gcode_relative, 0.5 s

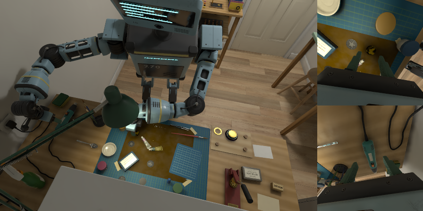R 428 -575 883, -27 5 -96, -19 -98 1, 74. L 423 -124 822, 0 1 -100, -99 15 0, 50. Base. Camera 880 13 1760, -56 -1 -83, -6 100 3

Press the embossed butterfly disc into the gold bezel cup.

T2 G91 G1 X-2.7 Y-0.1 Z-44.0
